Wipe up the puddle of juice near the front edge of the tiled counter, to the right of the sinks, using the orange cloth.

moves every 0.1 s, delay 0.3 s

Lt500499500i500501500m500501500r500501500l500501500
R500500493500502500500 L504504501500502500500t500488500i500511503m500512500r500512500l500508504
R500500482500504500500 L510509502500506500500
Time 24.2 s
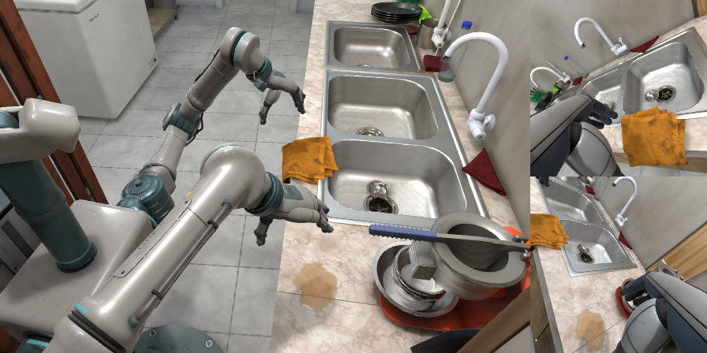C544 R509627346501600501591499542093t515490622i521603619m504605623r487605619l472601598e441594263 L511633443500600501409500458093t515510622i521397619m504395623r487394619l472398598e438651458

R500499469500507500500 L517514503500510500500t500489500i500508502m500511500r500511500
R500499458500509500500 L523520503500514500500i500508502r500508500l500505502
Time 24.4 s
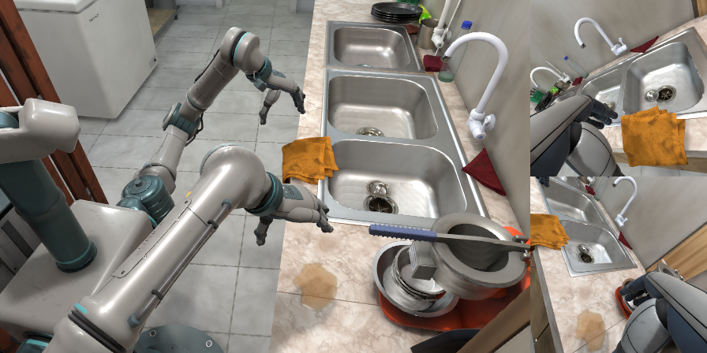C544 R509627346501600501591499542093t515490622i521603619m504605623r487605619l472601598e441594263 L511633443500600501409500458093t515510622i521397619m504395623r487395619l472399599e438651458

R500499453500510500500 L525523504500516499500t500496500m500505500r500504500l500506502
R500499452500511501500e487509473 L525523504499516499500t500497500m500505500r500504500
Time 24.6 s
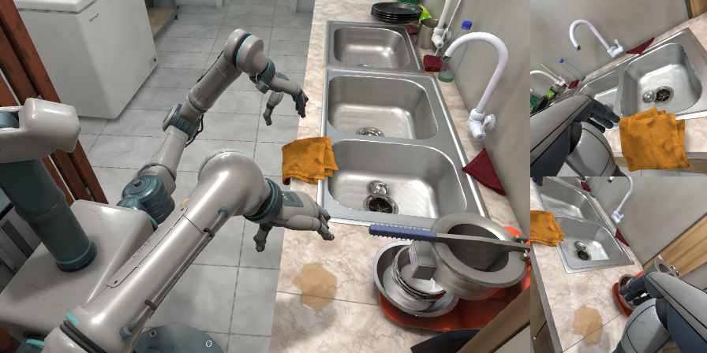C544 R509627342501600500592499540093t515490622i521603619m504605623r487605619l472601598e439595260 L513635444500600501408500461081t515501622i521405621m504404623r488404620l472404601e438652458

R500499453499511501500e488510475 L521521503499516499500t500497500
R500499453499510500500 L518521503500516499500t500497500l500497499
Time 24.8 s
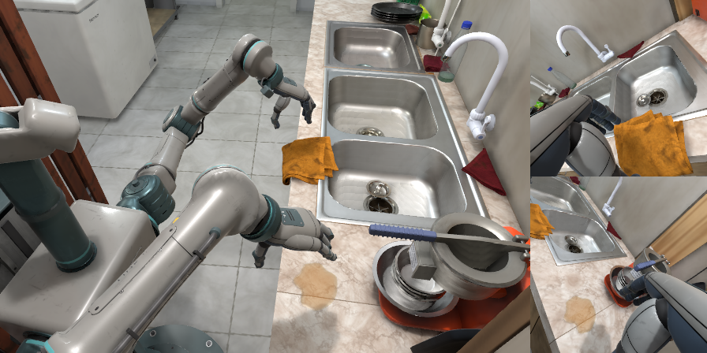C544 R509627331501600501595499531093t515490622i521603619m504605623r487605619l472601598e436595255 L519641445499600501403500474072t515497622i521410623m504409623r488410620l472408603e438654459

R500499453499510500500 L517525504500513500500i500501500l500500501
R500499452499511501500e488513479 L517533504500508500500t500491500i500506501m500503500
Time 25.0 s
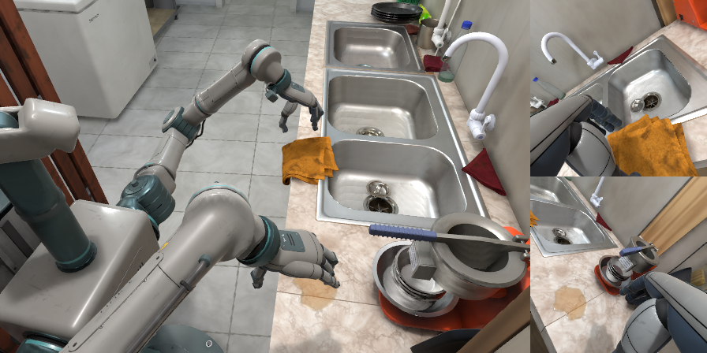C544 R509626320500600501597499523093t515490622i521603619m504605623r487605619l472601598e432597249 L524646445500600500401500486067t515494622i521413623m504412623r488411620l472411604e437655459

R500499460499509501500e492513482 L514534503t500497500i500501500m500501500
R501500471499507500500 L508528501t500501500i500498500m500499500
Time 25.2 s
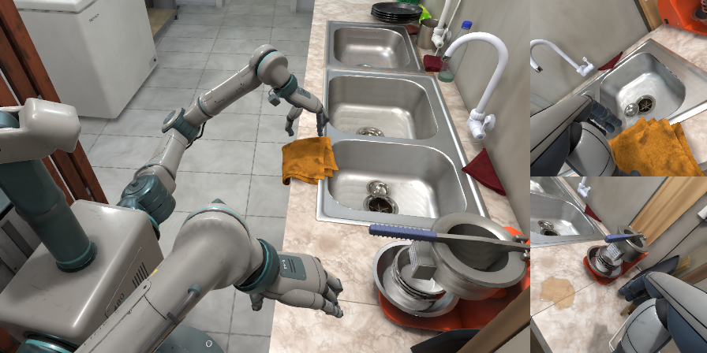C544 R509626310501600501599499516093t515490622i521603619m504605623r487605619l472601598e429599243 L528651446500600500400500498065t515493622i521413623m504413623r488412620l472410604e437656459

R500499483499504500500 L503517501
Lm500499500
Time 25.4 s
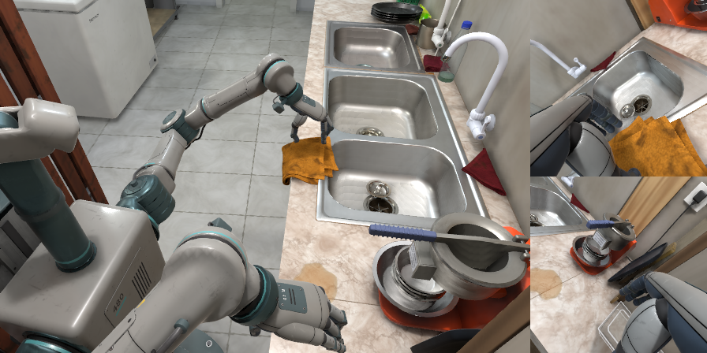C544 R509626299500600501600500507093t515490622i521603619m504605623r487605619l472602598e426602239 L532659447499600500400499503059t515489622i521416623m504414623r488412620l472411604e436657459

R500500499
hold
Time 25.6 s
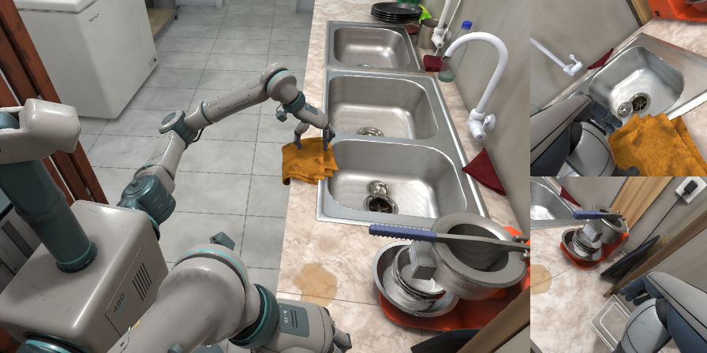C544 R509626294500600500600500503093t515490622i521603619m504605623r487605619l472602598e424604236 L533664447499600500400499503061t515490622i521414623m504414623r488412620l472412605e435658459

hold
L499505499
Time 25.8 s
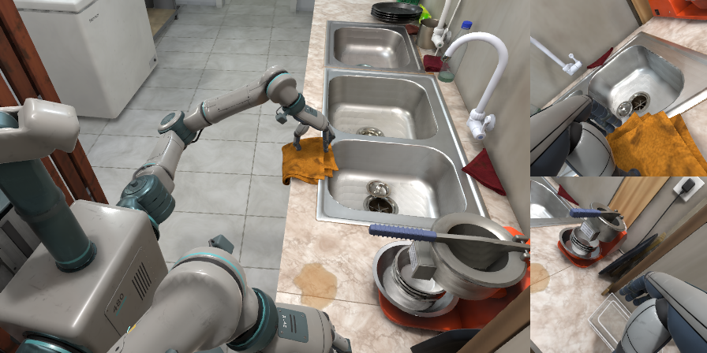C544 R509626293500600500600500503093t515490622i521603619m504605623r487605619l472602598e424605235 L533665447500600500400500503063t515491622i521413623m504413623r488412620l472412605e434658459

L499512499
L500516500
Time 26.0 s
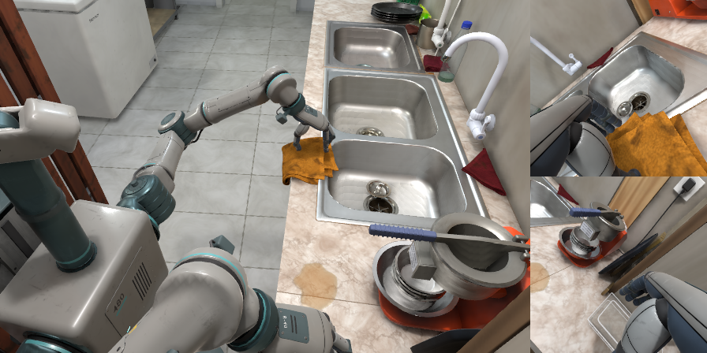C544 R509626293500600500600500503093t515490622i521603619m504605623r487605619l472602598e424605235 L533665447500600500400500503064t515491622i521413623m504413623r488412620l472412605e434658459

L500515500
L500512500
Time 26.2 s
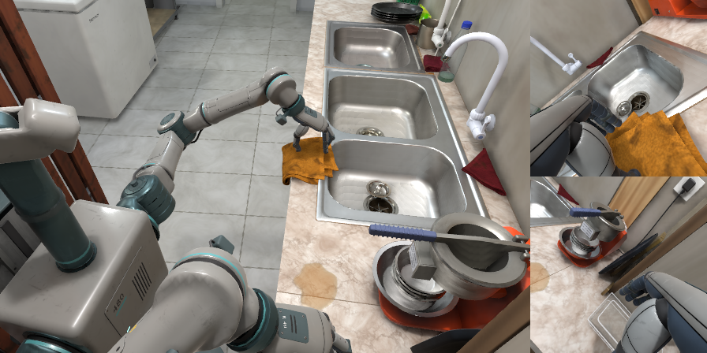C544 R509626293500600500600500503093t515490622i521603619m504605623r487605619l472602598e424604235 L533665447500600500400500502064t515491622i521413623m504413623r488412620l472412605e434659459

L500510500
L500509500
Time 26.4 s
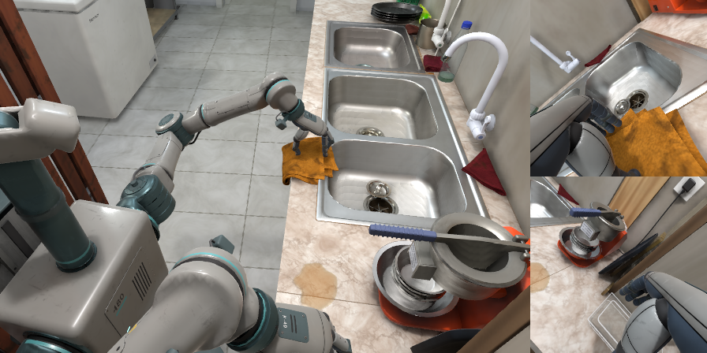C544 R509626293500600500600500503093t515490622i521603619m504605623r487605619l472602598e424604235 L533670447500600500400500503064t515491622i521413623m504413623r488412620l472412605e432660459

L500508500
L500507500
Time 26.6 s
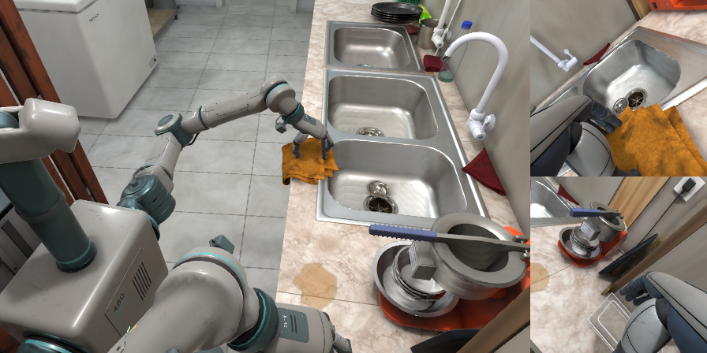C544 R509626293500600500600500503093t515490622i521603619m504605623r487605619l472602598e424604235 L533672447500600500400500503064t515491622i521413623m504413623r488412620l472412605e431660459

L500506500
Lt500501500
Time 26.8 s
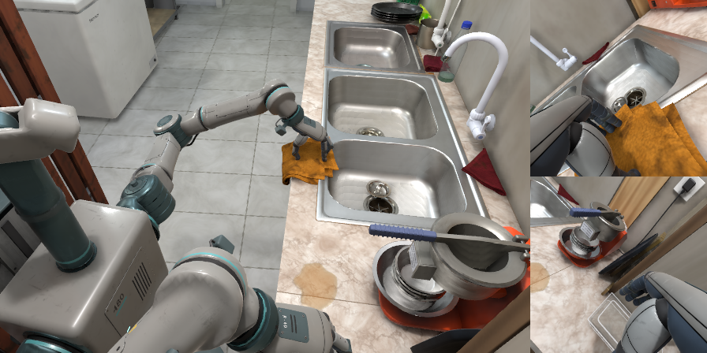C544 R509626293500600500600500503093t515490622i521603619m504605623r487605619l472602598e424604235 L533674447500600500400500503064t515491622i521413623m504413623r488412620l472412605e431661459

hold
Lt501501500r500500499
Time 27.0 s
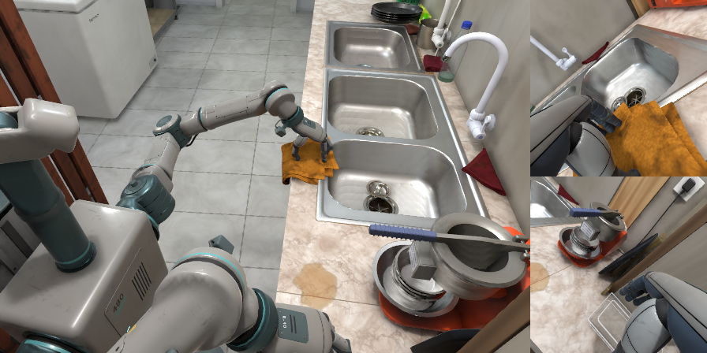C544 R509626293500600500600500503093t515490622i521603619m504605623r487605619l472602598e424604235 L533675447500600500400500503063t515491622i521413623m504413623r488412620l472412605e430661459

hold
Lt501500500m500501500r500501500l500501500
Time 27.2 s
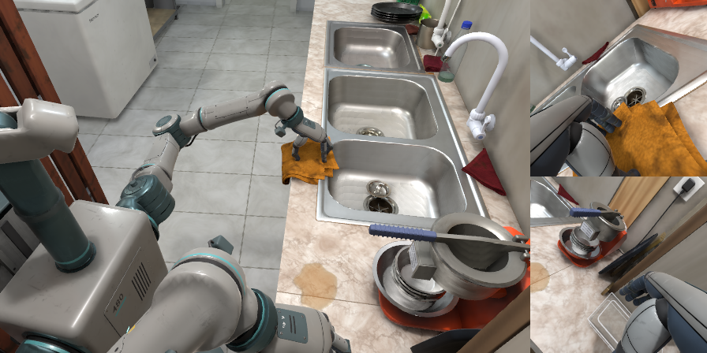C544 R509626293500600500600500503093t515490622i521603619m504605623r487605619l472602598e424604235 L533675447500600500400500503064t514491622i521413623m504413623r488412620l472412605e430661459

Lt501496500i500503500m500505500r500506500l500504501
hold
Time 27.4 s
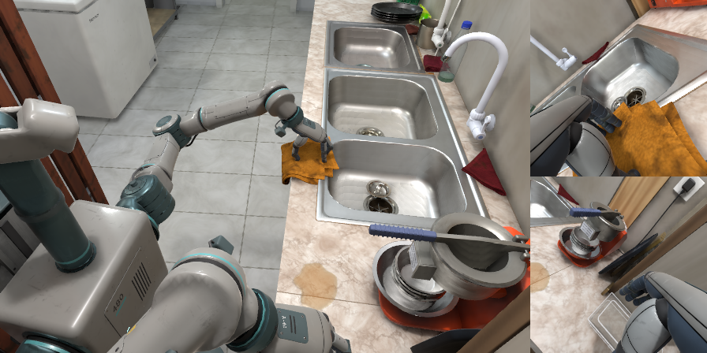C544 R509626293500600500600500503093t515490622i521603619m504605623r487605619l472602598e424604235 L533675447500600500400500503064t514492622i521413623m504413623r488412620l472412605e430661459

Li500503500m500505500r500505500l501500500
Lt500496500i500504500m500505500r500505500l500499500
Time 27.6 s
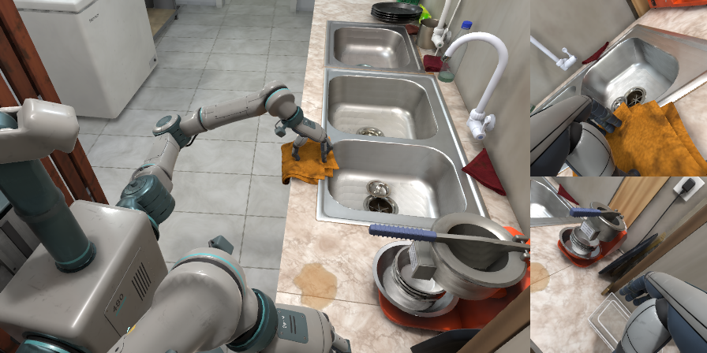C544 R509626293500600500600500503093t515490622i521603619m504605623r487605619l472602598e424604235 L533675447500600500400500503063t515491622i521413623m504413623r488413619l472412605e430661459

L501503500i500504500m500505500r500505500l501500500
Lt500501500i500504500m500505500r500505500l500502501
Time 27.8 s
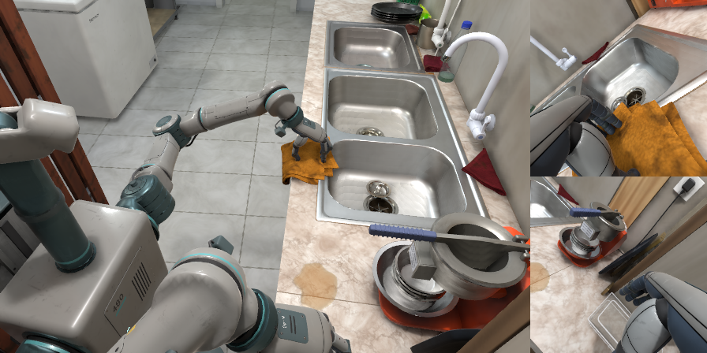C544 R509626293500600500600500503093t515490622i521603619m504605623r487605619l472602598e424604235 L533675447500600500400500503060t515491622i521415623m504417623r488417619l472415605e430661459

L500504501i500504500m500505500r500505500l500503501
Li500504500m500505500r500505500
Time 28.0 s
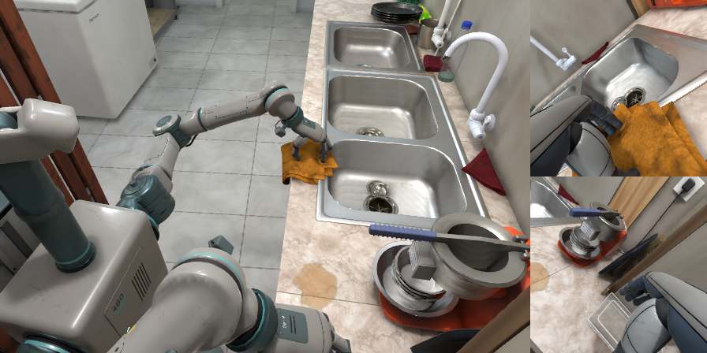C544 R509626293500600500600500503093t515490622i521603619m504605623r487605619l472602598e424604235 L533675447500600500400500503058t515490622i521416623m504418623r488418619l472414605e430661459

Li500504500m500505500r500505500l500504501
Li500504500m500505500r500505500l500504501
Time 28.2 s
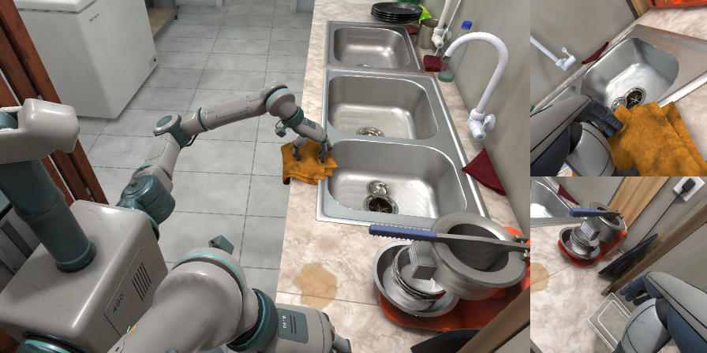C544 R509626293500600500600500503093t515490622i521603619m504605623r487605619l472602598e424604235 L533675447500600500400500503054t514489622i521419623m504422623r488422619l473415606e430661459

Li500505500m500504500r500505500l500505501
Li500505500m500504500r500504500l500505501
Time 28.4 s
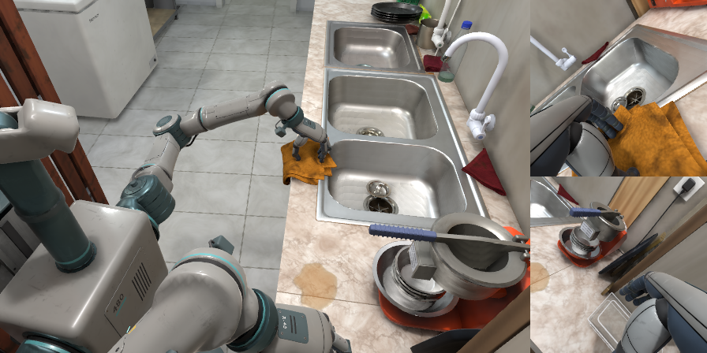C544 R509626293500600500600500503093t515490622i521603619m504605623r487605619l472602598e424604235 L533675447500600500400500503051t515490621i521421623m504425623r488425619l472417606e430661459

Li500506500m500504500r500505500l500505501
Li500506500m500504501r500505500l500505501
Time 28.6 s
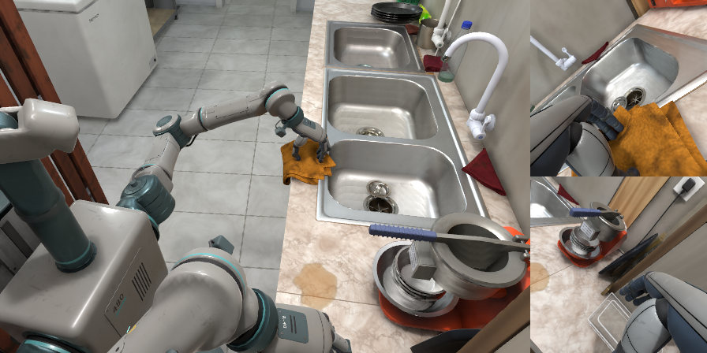C544 R509626293500600500600500503093t515490622i521603619m504605623r487605619l472602598e424604235 L533675447500600500400500503049t515490621i521424623m504428623r488428619l473420607e430661459

Li500506500m500504501r500505500l500505500
Lt500502501i500506500m500505500r500505500l500505500
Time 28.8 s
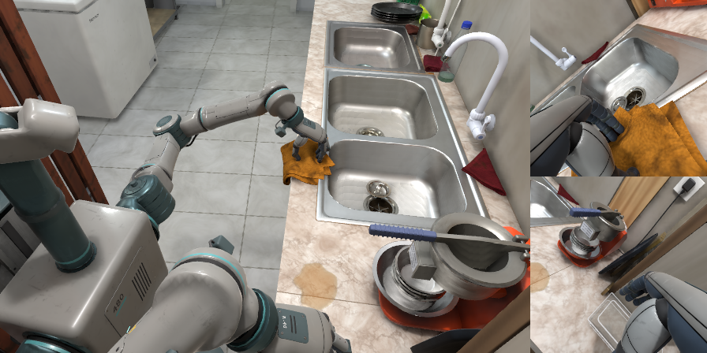C544 R509626293500600500600500503093t515490622i521603619m504605623r487605619l472602598e424604235 L533675447500600500400500503046t515489621i521426623m504430623r488430619l473422607e430661459

Li500506500m500506500r500505500l500504500
Li500506499m500506499r500505500l500506500
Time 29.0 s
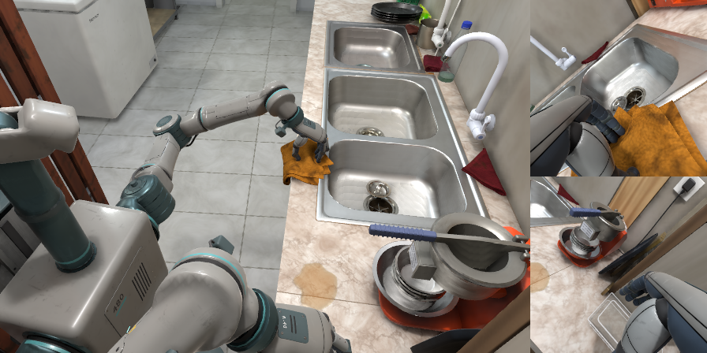C544 R509626293500600500600500503093t515490622i521603619m504605623r487605619l472602598e424604235 L533675447500600500400500503042t515489621i521431623m504433623r488434619l473426608e430661459

Li500506499m500505500r500505500l500506500
L500504501m500505500r500505500l500505500
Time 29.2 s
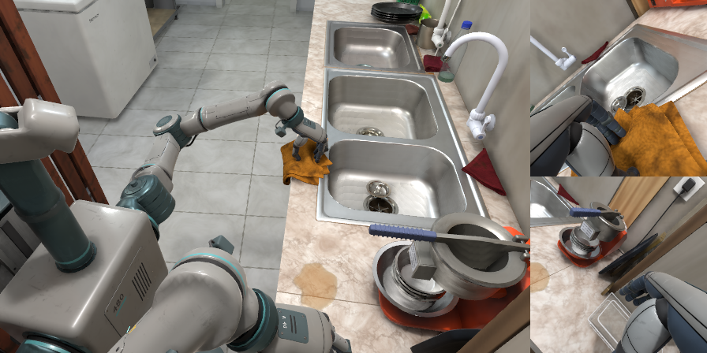C544 R509626293500600500600500503093t515490622i521603619m504605623r487605619l472602598e424604235 L533675447500600500400500503039t514489622i521434623m504436623r488437619l473429608e430661459

Lm500504500r500505500l500504500
Li500503499m500505500r500505500l500504500
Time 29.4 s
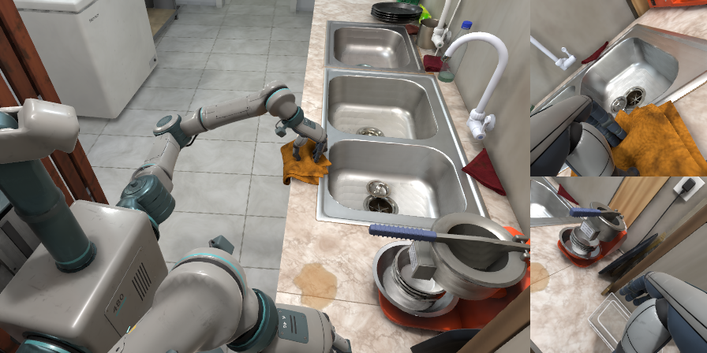C544 R509626293500600500600500503093t515490622i521603619m504605623r487605619l472602598e424604235 L533675447500600500400500503036t514489622i521437623m504439623r488439619l473431608e430661459

Li500504499m500505500r500505500l500504500
Lm500505500r500505500l500504500
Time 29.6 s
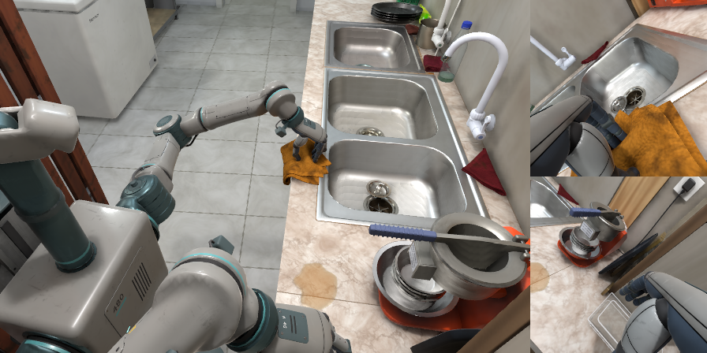C544 R509626293500600500600500503093t515490622i521603619m504605623r487605619l472602598e424604235 L533675447500600500400500503033t515489622i521440622m504442623r488443620l473436608e430661459

L500503501i500498501m500505500r500506500l500505500
Lm500506500l500505499
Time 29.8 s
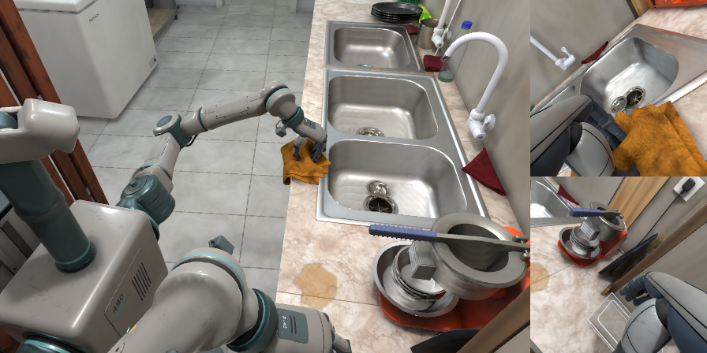C544 R509626293500600500600500503093t515490622i521603619m504605623r487605619l472602598e424604235 L533675447500600500400500503031t514489622i521442622m504445623r487446620l473438608e430661459

Li500502500l500505499
hold
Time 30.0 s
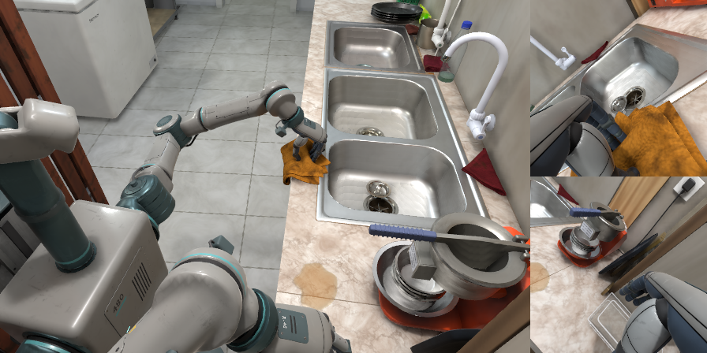C544 R509626293500600500600500503093t515490622i521603619m504605623r487605619l472602598e424604235 L533675447500600500400500503028t514489622i521444621m504448623r487448620l473440608e430661459

Li500504499l500501500
Li500504499
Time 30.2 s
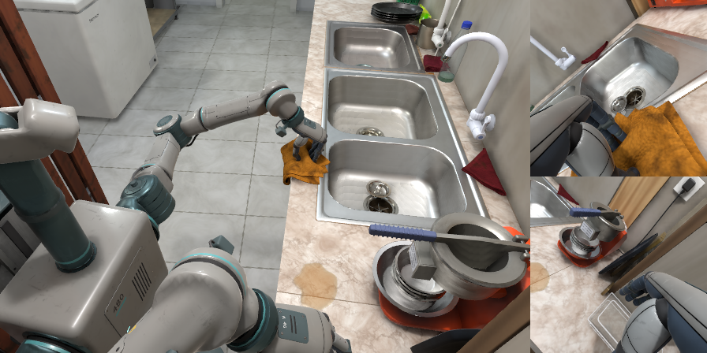C544 R509626293500600500600500503093t515490622i521603619m504605623r487605619l472602598e424604235 L533675447500600500400500503028t515490622i521442622m504451624r487451620l473444607e430661459

Li500504499
L500504500i500504499l500501500
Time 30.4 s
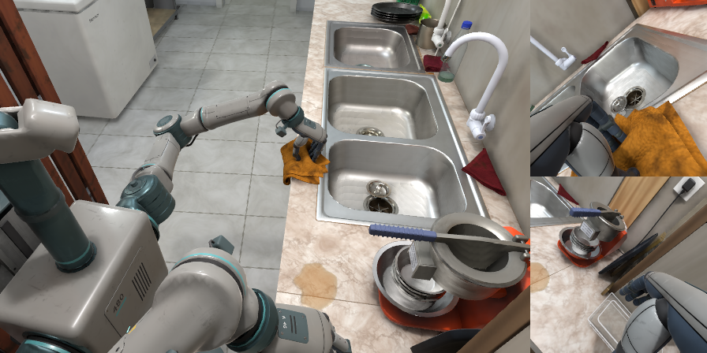C544 R509626293500600500600500503093t515490622i521603619m504605623r487605619l472602598e424604235 L533675447500600500400500503027t515490622i521444621m504452624r487452620l473446607e430661459

Li500504499l500504499
Lt501492499m500503498
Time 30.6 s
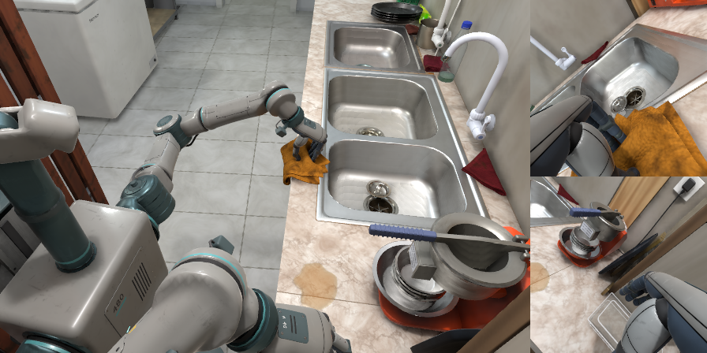C544 R509626293500600500600500503093t515490622i521603619m504605623r487605619l472602598e424604235 L533675447500600500400500503025t515490622i521447621m504452624r487452620l473446607e430661459

Lt502477496i499508496m501506496
L500503501t504464491i499514493m501510494
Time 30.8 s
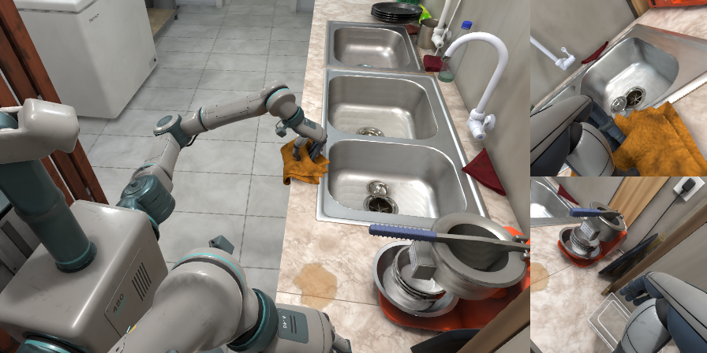C544 R509626293500600500600500503093t515490622i521603619m504605623r487605619l472602598e424604235 L533675447500600500400500503024t514490622i521449620m504452624r487452620l473446607e430661459

L500503501t504465489i499515492
Lt504468489i499514493
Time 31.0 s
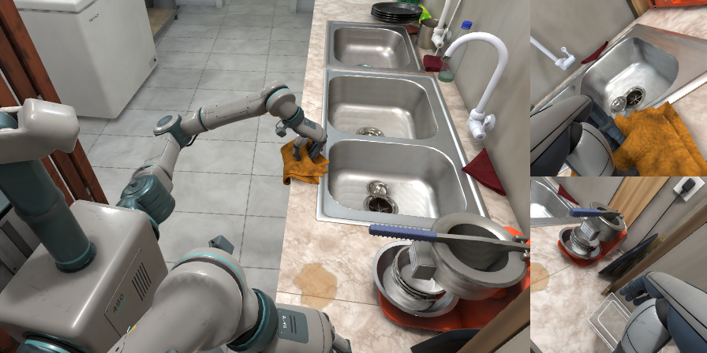C544 R509626293500600500600500503093t515490622i521603619m504605623r487605619l472602598e424604235 L533675447500600500400500503020t514487622i521451619m504453623r487452620l473449606e430661459

Lt504468489
Lt505467488
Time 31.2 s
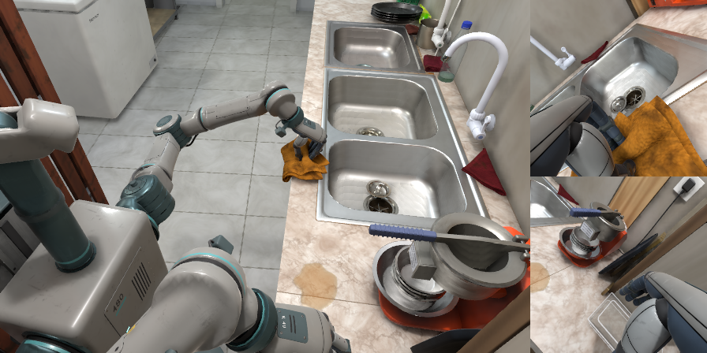C544 R509626293500600500600500503093t515490622i521603619m504605623r487605619l472602598e424604235 L533675447500600500400500503011t514480621i520455618m505454622r487452620l473450606e430661459

Lt505466487
Lt505465486
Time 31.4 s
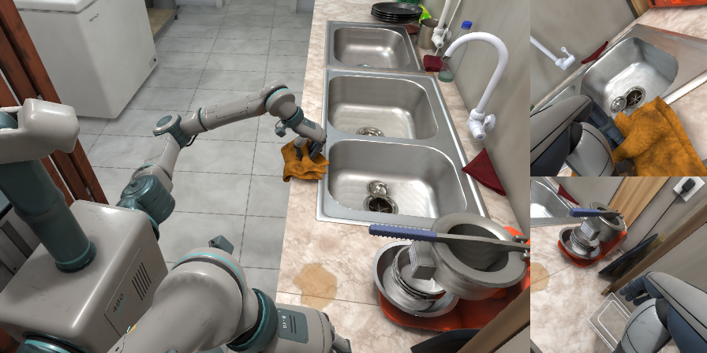C544 R509626293500600500600500503093t515490622i521603619m504605623r487605619l472602598e424604235 L533675447500600500400500503009t514478621i520455618m505454622r487452620l473450606e430661459

hold
Li498514492
